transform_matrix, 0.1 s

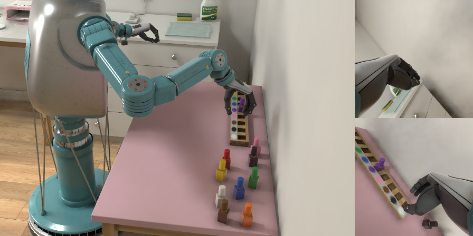R 519 -446 870, 0 0 -100, 98 -18 0, 38, tips 15 20 125, 22 73 125, 4 73 125. L 476 337 854, 71 1 -71, -71 -1 -71, 0, tips 14 -43 124, 21 -53 125, 4 -49 125. Base. Camera -112 -1529 1560, 31 81 -51, 94 -34 3
right matrix: 0.184 0.983 -0.001 0.519 0.983 -0.184 0.001 -0.446 0.001 -0.001 -1.000 0.870; gripper: 0.038; thumb: 0.015 0.020 0.125; index: 0.022 0.073 0.125; middle: 0.004 0.073 0.125
left matrix: 0.013 -0.706 0.708 0.476 -1.000 -0.012 0.007 0.337 0.003 -0.708 -0.706 0.854; gripper: 0.000; thumb: 0.014 -0.043 0.124; index: 0.021 -0.053 0.125; middle: 0.004 -0.049 0.125
base: 0.000 0.000 0.000

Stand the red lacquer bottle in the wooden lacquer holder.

right matrix: 0.186 0.983 -0.004 0.502 0.983 -0.186 0.001 -0.470 0.001 -0.004 -1.000 0.870
left matrix: 0.014 -0.707 0.707 0.476 -1.000 -0.012 0.008 0.337 0.003 -0.707 -0.707 0.854; thumb: 0.013 -0.045 0.123; index: 0.021 -0.051 0.124
